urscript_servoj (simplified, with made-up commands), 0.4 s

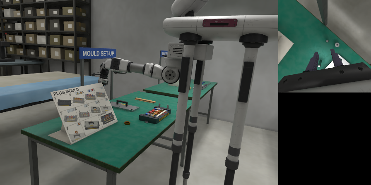R joints -12 95 103 58 92 84 80, 905 -149 140, 13 18 -97, 81 -59 0, 40. Torso joints 683. Base. Camera -156 1115 523, 47 -86 -22, -87 -49 6
servoj([-0.2016, 1.6499, 1.7935, 1.0120, 1.6105, 1.4673, 1.3902])
rq_move(163)
set_torso([0.683])
set_base([0.000, 0.000, 0.0000])

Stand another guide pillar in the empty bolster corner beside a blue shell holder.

servoj([-0.1393, 1.5692, 1.8298, 0.8295, 1.6566, 1.3724, 1.5725])
set_base([0.000, 0.000, -0.0001])
